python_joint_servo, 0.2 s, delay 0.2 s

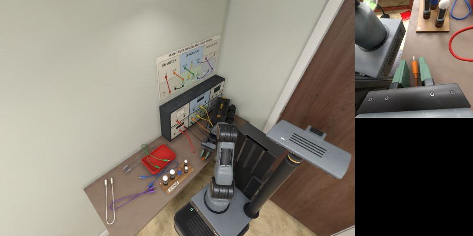R joints 131 26 117 23 90 16, -55 -244 26, 78 31 -55, 36 -93 0, 25. Torso joints 365. Base. Camera 522 194 1039, -45 -58 -68, -80 60 1
arm.servo_j([2.286, 0.445, 2.051, 0.398, 1.579, 0.287])
arm.gripper.move(0.025)
torso.move(0.365)
base.move(0.000, 0.000, 0.000)

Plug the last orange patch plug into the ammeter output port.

arm.servo_j([2.286, 0.453, 2.052, 0.398, 1.570, 0.284])
